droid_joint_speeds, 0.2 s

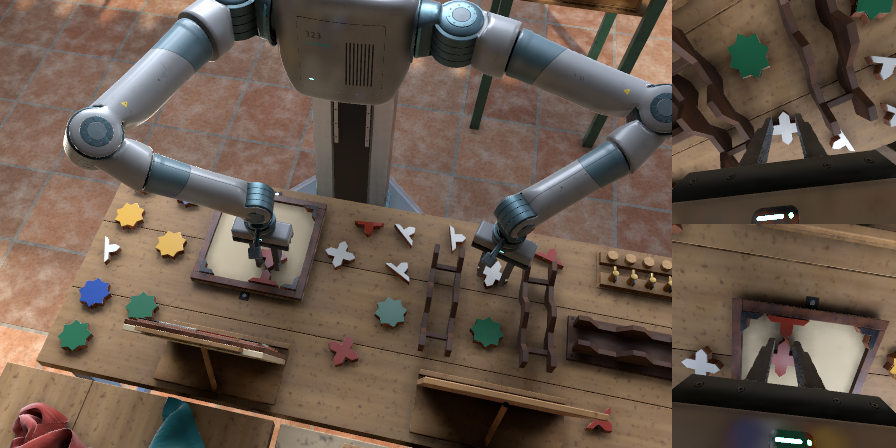R joints 92 28 -123 123 -108 62 -78, 452 -119 36, 0 0 -100, -5 -100 0, 34. L joints 83 76 -111 128 -110 69 -143, 403 408 51, 0 0 -100, -32 -95 0, 41. Torso joints 733. Base. Camera 1168 184 1429, -52 -10 -85, -17 98 -1

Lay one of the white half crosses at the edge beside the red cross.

[0.08, -0.23, 0.23, 0.16, 0.17, 0.20, 0.61, 0.74, 0.00, 0.00, 0.00, -0.01, 0.00, 0.00, -0.01, 0.68, -0.001, 0.000, 0.000, 0.00]
